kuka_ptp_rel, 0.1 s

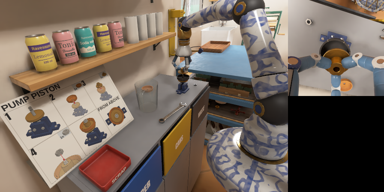R joints 44 31 25 78 -13 73 -99, 520 -244 136, 2 -1 -100, 17 99 -1, 22, tips 0 -18 131, 17 10 131, -17 10 131. Torso joints 511. Base. Camera 62 588 485, 61 -64 -48, -75 -66 -8

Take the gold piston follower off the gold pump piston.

PTP_REL {A1 -0.81, A2 -1.86, A3 1.04, A4 2.34, A5 0.42, A6 -0.45, A7 -0.40}
GRIP(6.8)
